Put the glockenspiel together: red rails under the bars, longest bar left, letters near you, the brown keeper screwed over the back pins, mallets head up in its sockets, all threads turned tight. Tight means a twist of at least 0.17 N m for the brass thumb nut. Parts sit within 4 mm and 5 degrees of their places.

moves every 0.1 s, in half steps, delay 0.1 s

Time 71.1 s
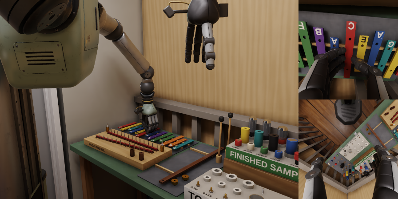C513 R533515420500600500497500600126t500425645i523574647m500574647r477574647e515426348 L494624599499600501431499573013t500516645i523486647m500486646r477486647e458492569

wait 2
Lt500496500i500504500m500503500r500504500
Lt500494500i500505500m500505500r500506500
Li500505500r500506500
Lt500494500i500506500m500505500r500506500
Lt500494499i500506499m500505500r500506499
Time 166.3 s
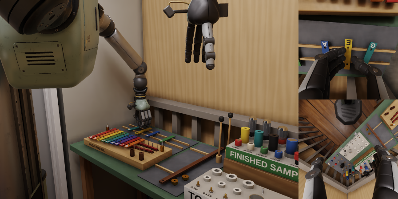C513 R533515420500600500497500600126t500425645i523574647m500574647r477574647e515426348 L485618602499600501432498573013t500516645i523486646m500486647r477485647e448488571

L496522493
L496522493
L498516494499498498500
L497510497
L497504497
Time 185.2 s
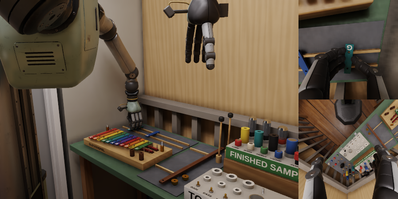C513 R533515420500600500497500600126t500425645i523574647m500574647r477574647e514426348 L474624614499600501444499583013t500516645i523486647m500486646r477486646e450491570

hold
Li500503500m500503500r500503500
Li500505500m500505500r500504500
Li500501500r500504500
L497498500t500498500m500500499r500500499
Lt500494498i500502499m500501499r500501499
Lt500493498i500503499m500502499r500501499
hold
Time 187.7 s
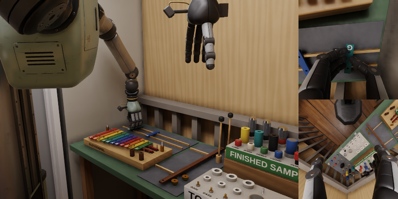C513 R533515420500600500497500600126t500425645i523574647m500574647r477574647e514426348 L473623614499600501444499583004t500511644i523489646m500489646r477489646e450491570

hold
hold
L497498497
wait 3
Lt500495498
Lt500499500i500500499m500500499r500500499
L499494498t500503501i500497500m500497500r500497500
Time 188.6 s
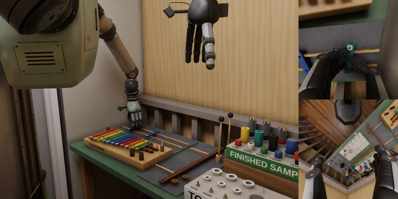C513 R533515420500600500497500600126t500425645i523574647m500574647r477574647e514426348 L473623614499600501444499583004t500511644i523489646m500489646r477489646e450491570

L499488498t500505501i500496501m500496501r500496501
L499486498
L497486497
L497488497
L499492498
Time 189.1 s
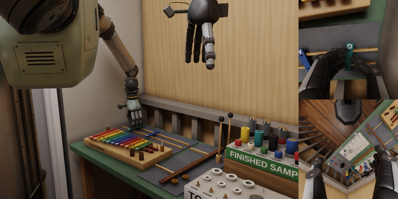C513 R533515420500600500497500600126t500425645i523574647m500574647r477574647e514426348 L473621614499600501444499583012t500515645i523486647m500486647r477486647e449489571

hold
hold
hold
L499492498
L499486498
L497486497
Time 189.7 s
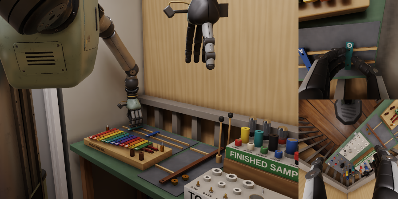C513 R533515420500600500497500600126t500425645i523574647m500574647r477574647e514426348 L474619614499600501444499583012t500516645i523486647m500486647r477486647e447488571

L497488497
hold
L499494498
hold
hold
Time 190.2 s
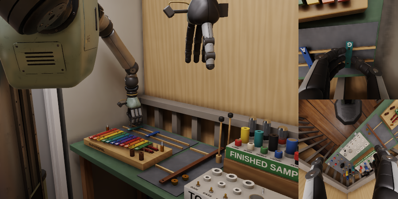C513 R533515420500600500497500600126t500425645i523574647m500574647r477574647e514426348 L473618614499600501444499583012t500516645i523486647m500486647r477486647e447488571

hold
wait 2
L497510497
L496520495499502498500
L496522495
L497516500
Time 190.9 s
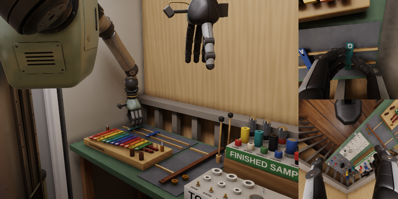C513 R533515420500600500497500600126t500425645i523574647m500574647r477574647e514426348 L473621614500600500444500583012t500516645i523486647m500486647r477486647e448489571

L499510498
hold
hold
L497498497
hold
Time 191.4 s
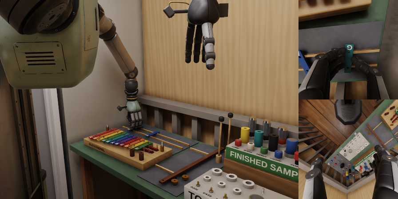C513 R533515420500600500497500600126t500425645i523574647m500574647r477574647e514426348 L473623614500600500444500583012t500516645i523486647m500486647r477486647e450491570

L499498498
Lt500499500i500502500m500502500r500502500
Lt500496500i500505500m500505500r500505500
Li500505500m500505500r500505500
Lt500496500i500505500m500505500r500505500
Lt500496500i500505500m500506500r500505500
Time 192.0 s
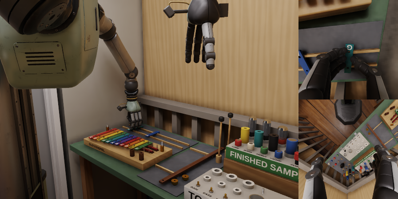C513 R533515420500600500497500600126t500425645i523574647m500574647r477574647e514426348 L473623614500600500444500583005t500513645i523490647m500490647r477490647e450491570

Lt500496500i500505500m500506500r500505500
Lt500499499i500501499m500501499r500501499
Lt500495497i500502498m500502498r500502498
Lt500491495i500504497m500504497r500504497
Lt500490496
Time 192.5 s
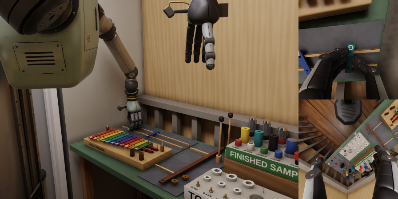C513 R533515420500600500497500600126t500425645i523574647m500574647r477574647e514426348 L473623614500600500444500583003t500513645i523492647m500492647r477492647e450491570

Li500505498m500505498r500505498
L497496497
L499486498
L499470498502500499500
L499444496
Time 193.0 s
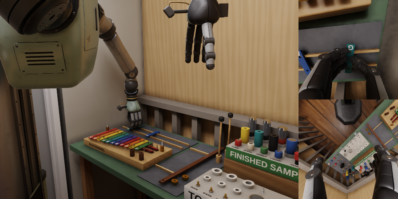C513 R533515420500600500497500600126t500425645i523574647m500574647r477574647e514426348 L473622614500600500444500583003t500513645i523492646m500492647r477492646e449490570

L500428487
L506436458500496500500e449470499
L515458427500494500500e451480497
L522478405500494500500
L521492401498494501500
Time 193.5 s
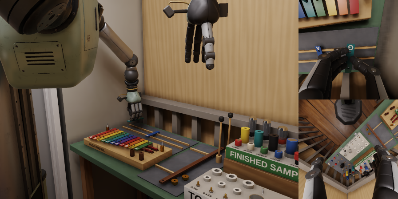C513 R533515420500600500497500600126t500425645i523574647m500574647r477574647e514426348 L475608605500600501442500582003t500513645i523492646m500492647r477492646e436481570

L521498398498492501500
L521500398500492500500
L520500397500494500500
L520498397498494501500
L520498399498492501500
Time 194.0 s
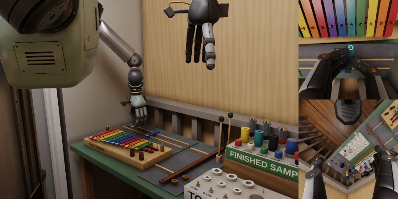C513 R533515420500600500497500600126t500425645i523574647m500574647r477574647e515426348 L482608578500600501437499578003t500513645i523492646m500492647r477492646e433480570

L521498398500492500500
L521500398500494500500
L520500399498494501500
L520498397498492501500
L520498399500492500500
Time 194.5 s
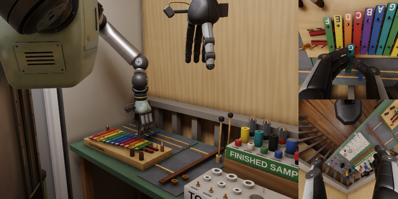C513 R533515420500600500497500600126t500425645i523574647m500574647r477574647e514426348 L488608551499600501432499574003t500513645i523492646m500492647r477492646e441483571

L519500405499494498500
L514504420500496500500
L507510450500496500500
L503514476
L499510493
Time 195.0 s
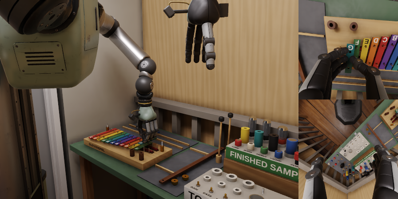C513 R533515420500600500497500600126t500425645i523574647m500574647r477574647e514426348 L493610529499600501428499570003t500513645i523492646m500492647r477492646e455490570

L499504496
hold
hold
hold
hold
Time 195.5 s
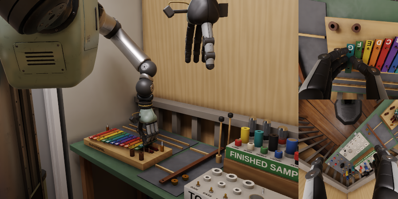C513 R533515420500600500497500600126t500425645i523574647m500574647r477574647e514426348 L493611528499600501428499570003t500513645i523492646m500492647r477492646e456491570

hold
hold
L497506500e513496500
L497512500500498500500e512502498
L502514499e510510497
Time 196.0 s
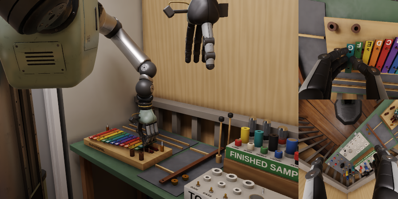C513 R533515420500600500497500600126t500425645i523574647m500574647r477574647e514426348 L493612528499600501428499569003t500513645i523492646m500492647r477492646e457490570

L496516498e513508497
L499514498
L500512497
L497508497
hold
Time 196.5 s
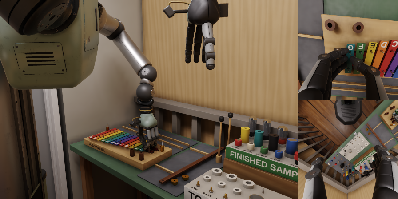C513 R533515420500600500497500600126t500425645i523574647m500574647r477574647e514426348 L493617528499600501428499569003t500513645i523492646m500492647r477492646e460492569

L499500498
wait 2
Lt500491496i500504498m500504498r500504498
Lt500496498i500500499m500500499r500500499
Lt500501500i500496500m500495500r500496500
Lt500503500i500494500m500494500r500494500
Lt500505500
hold
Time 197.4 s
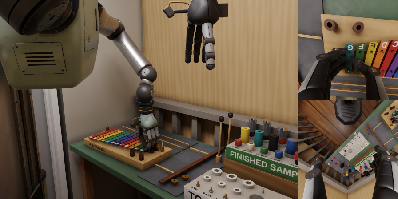C513 R533515420500600500497500600126t500425645i523574647m500574647r477574647e514426348 L493617528499600501428499569007t500513644i523488646m500488646r477488646e460492569

Lt500505500
Lt500503501
L496492498
L496480498t500499500
L500472513
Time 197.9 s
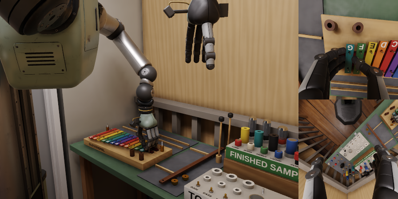C513 R533515420500600500497500600126t500425645i523574647m500574647r477574647e514426348 L493616528499600501428499569014t500518645i523486646m500486647r477486646e460492569

L504472541
L504478570500502500500t500499500
L505488593
L507496599502504499500
L507498601
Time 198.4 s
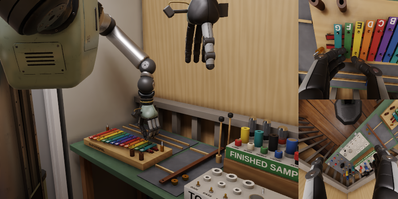C513 R533515420500600500497500600126t500425645i523574647m500574647r477574647e514426348 L495611545499600500428499570013t500516645i523486646m500486647r477486646e450487571

L509498600500502500500
L508498603500502500500
L507498601502504499500
L506496600
L505504595502502499500
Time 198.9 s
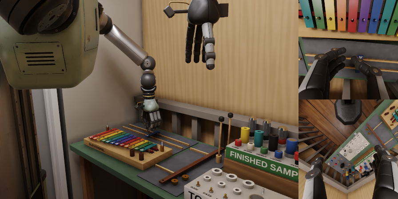C513 R533515420500600500497500600126t500425645i523574647m500574647r477574647e514426348 L497611573499600500430499572013t500516645i523486646m500486647r477486646e446485571

L506520581
L504528554500502500500
L502526524
L498518504
L496508498
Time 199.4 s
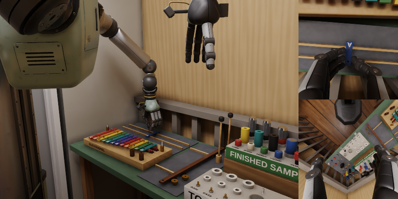C513 R534515420500600500497500600126t500425645i523574647m500574647r477574647e514426348 L498617589499600500431500573013t500516645i523486646m500486647r477486646e452488570

L496502498
L497500497
hold
hold
hold
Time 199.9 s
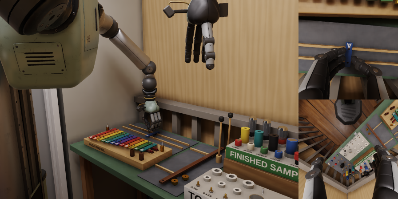C513 R533515420500600500497500600126t500425645i523574647m500574647r477574647e514426348 L498618589499600500431499573013t500516645i523486646m500486647r477486646e452489570

hold
hold
L499510498
L500522500
L499524498
L499516498
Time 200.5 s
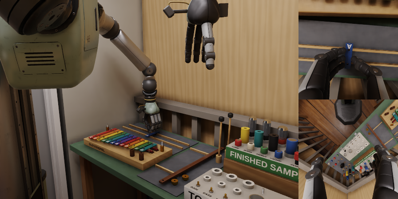C513 R533515420500600500497500600126t500425645i523574647m500574647r477574647e514426348 L498620589499600500431499573013t500516645i523486646m500486647r477486646e454490570

L499510498
L499504498
hold
hold
hold
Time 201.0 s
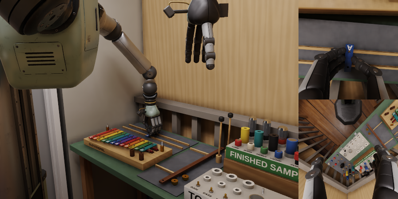C513 R533515420500600500497500600126t500425645i523574647m500574647r477574647e514426348 L498624589499600500431499573013t500516645i523486646m500486647r477486646e456492570

Lt500498500i500501500m500502500r500501500
Lt500495500i500504500m500505500r500504500
hold
Lt500495500i500504500m500505500r500504500
Lt500495500i500505500m500505500r500504500
Lt500495500m500505500r500504500
Lt500500499i500505500m500501499r500504500
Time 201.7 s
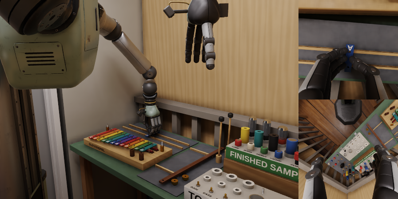C513 R533515420500600500497500600126t500425645i523574647m500574647r477574647e514426348 L498624589499600500431499573003t500511645i523490646m500490647r477490646e456492570

Lt500497498i500501499m500503498r500501499
Lt500493497i500503499m500504498r500502499
Lt500489495i500504498m500506498r500503498
Lt500488495i500504498r500504498
hold
hold
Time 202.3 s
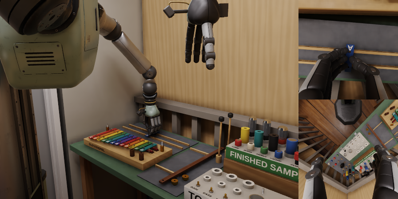C513 R533515420500600500497500600126t500425645i523574647m500574647r477574647e514426348 L498623590500600500431499573003t500511645i523491647m500491647r477494645e456492570

L499486498
L499470498
L499440498i500502499
L498420491m500506498
L496424464
